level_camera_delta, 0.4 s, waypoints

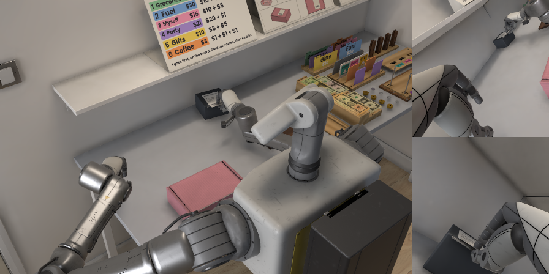R 25 1114 1583, -28 70 66, -28 -71 64, 0, tips 17 42 133, 18 59 136, 7 47 72, -11 45 63. L -305 1046 1053, 2 97 25, -8 25 -96, 26, tips 14 -21 134, 17 -80 135, 7 -47 80, -11 -43 71. Base. Camera 1198, -2 63 77, 100 3 0

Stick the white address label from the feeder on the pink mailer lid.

R504475491500500500500t499505499i501489496m500501496r500501497 L500500500500500500499t500500500i500500500m500500500r500500500 B500500500
